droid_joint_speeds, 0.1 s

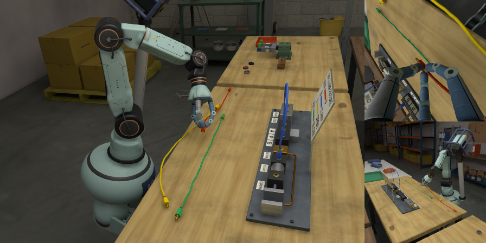R joints -27 -21 130 -47 71 -44, 311 -33 77, 23 -57 -79, 4 82 -58, 8, tips 0 -15 147, 10 3 145, -10 3 146. Torso joints 60. Base. Camera 639 -1170 706, -30 84 -46, 95 30 -8

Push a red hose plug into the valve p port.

[0.40, -0.43, -0.03, 0.29, -0.77, -0.27, 1.00, 0.000, 0.000, 0.000, 0.000, 0.000, 0.000, 0.000, 0.000, 0.000, 0.000, 0.000, 0.000, 0.00]
